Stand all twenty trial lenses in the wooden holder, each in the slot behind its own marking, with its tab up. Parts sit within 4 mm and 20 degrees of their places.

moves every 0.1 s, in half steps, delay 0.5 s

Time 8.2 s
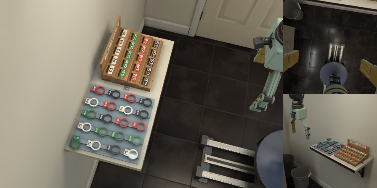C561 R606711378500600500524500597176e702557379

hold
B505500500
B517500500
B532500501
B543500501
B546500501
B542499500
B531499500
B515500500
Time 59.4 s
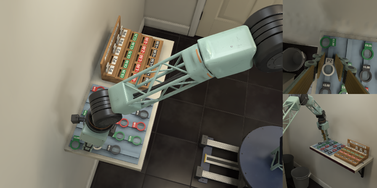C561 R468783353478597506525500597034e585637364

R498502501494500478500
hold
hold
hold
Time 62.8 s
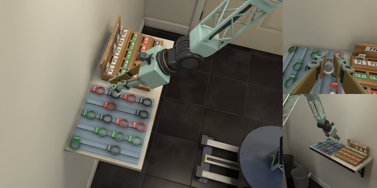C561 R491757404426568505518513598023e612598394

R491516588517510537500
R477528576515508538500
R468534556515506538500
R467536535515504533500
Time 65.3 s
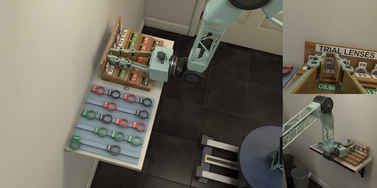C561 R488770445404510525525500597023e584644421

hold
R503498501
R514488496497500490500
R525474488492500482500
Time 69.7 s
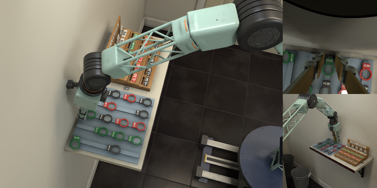C561 R460783385478597506525500597034e581642383

hold
R503488498498498508500
R510474497497496518500
R521458504496494528500
R528452512496494533500
R535454524496498533500
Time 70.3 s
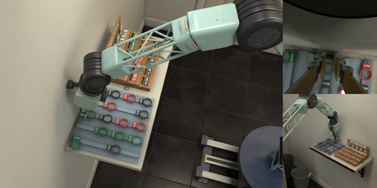C561 R460783385478597506525500597022e581642383

R538460533498500532500
R538468541500500532500
R539470542501500534500
R538476545503502533500
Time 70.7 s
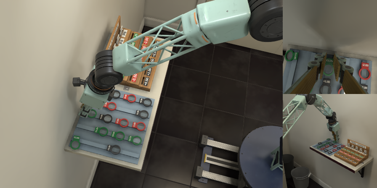C561 R462778385465594504522504597022e587630384

R536480551506504534500
R536484553507506533500
R535486552508506534500
R534490550510506533500
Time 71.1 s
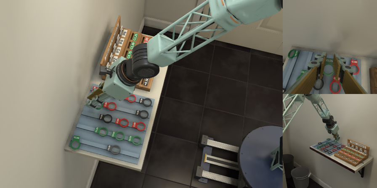C561 R470769392442581501519512598022e599613389

R533494553511506535500
R531496554513508534500
R531500554514508536500
R528502553516510535500
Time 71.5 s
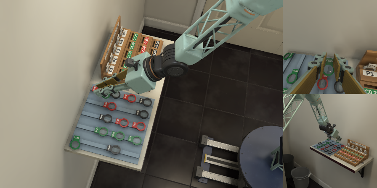C561 R479764402423564505517513598022e603608394

R527506554517510537500
R521512548518508536500
R515518542517508534500
R507522533514508529500
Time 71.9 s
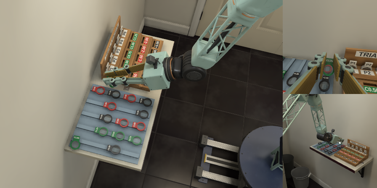C561 R487762414410543512518510598022e599613400

R502520520511506523500
R498514508506504515500
hold
hold
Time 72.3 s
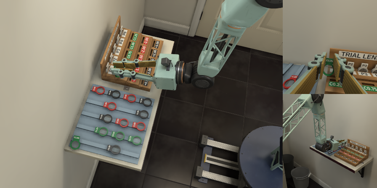C561 R493762425404519521522504598022e590629406

R499502498
hold
hold
R500506500500500500504
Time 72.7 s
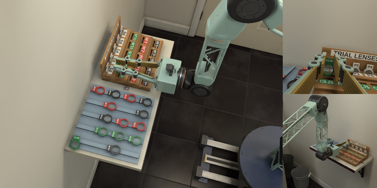C561 R495765430403502525525500597022e581645408

R503512501
R504514500
R503512498499500498500
R503510498498500497500
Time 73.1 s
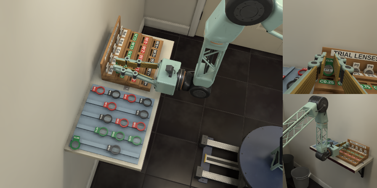C561 R495765430403501525525500597022e581646408

R506508499499500494500
R511508498498500492500
R512510497497500490500
R511514496497500488500
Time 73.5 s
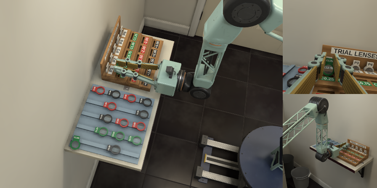C561 R495768430403502525525500597023e580648408

R510516497498500489500
hold
R504504500498500497500
hold
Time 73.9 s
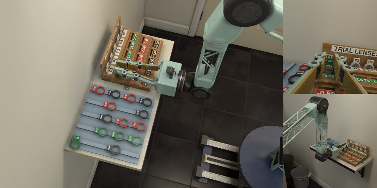C561 R496769430403505525525500597023e580648408

hold
R502502499499500498511
hold
hold
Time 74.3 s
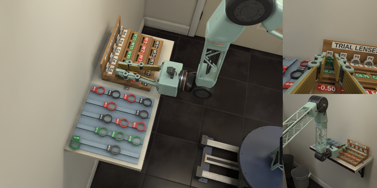C561 R497771429404509525525500597023e581646408

hold
R506494499499500494500
R518484494495500487500
R527472487490498478500
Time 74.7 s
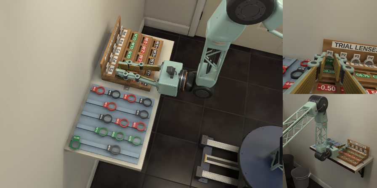C561 R498772429404510525525500597029e581645408

R527466475486498471500
R527464463484498468500
R521470448482496464500
R513476439481496463500
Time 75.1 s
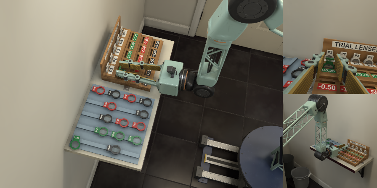C561 R499771429404513525525501597034e582643407

R508482430482494462500
R505490430484494461500
R504496431483494459500
R503498429483494459500
